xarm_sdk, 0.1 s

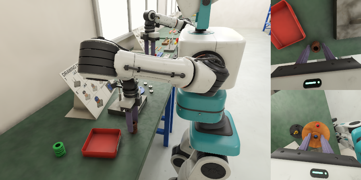R 349 -341 1060, 0 0 -100, -83 56 0, 44. L 324 141 879, 0 0 -100, -7 -100 0, 54. Base. Camera 111 724 1394, 28 -84 -47, -96 -29 -5
right.set_servo_cartesian([348.6, -341.3, 1060.1, 179.8, 0.1, -123.7])
right.set_gripper_position(290)
left.set_servo_cartesian([324.2, 141.3, 879.3, -180.0, 0.2, -3.8])
left.set_gripper_position(360)
base.move(0.0, 0.0, 0.0)

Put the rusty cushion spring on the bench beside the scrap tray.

right.set_servo_cartesian([348.2, -340.8, 1064.3, 179.8, 0.1, -123.7])
right.set_gripper_position(224)
left.set_servo_cartesian([323.3, 141.7, 888.3, -180.1, 0.1, -3.8])
